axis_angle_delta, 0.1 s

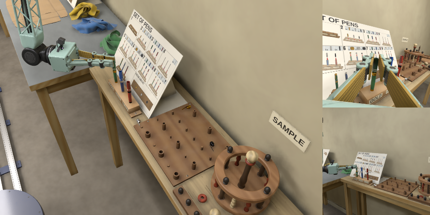R 753 89 140, 76 -64 1, -64 -77 0, 14. Camera 453 -895 869, 35 61 -71, 87 -49 0

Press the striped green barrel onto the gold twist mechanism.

position: 0.0 0.0 -0.6; rotation: 0.47 0.77 0.43 0.2; gripper: 0.0
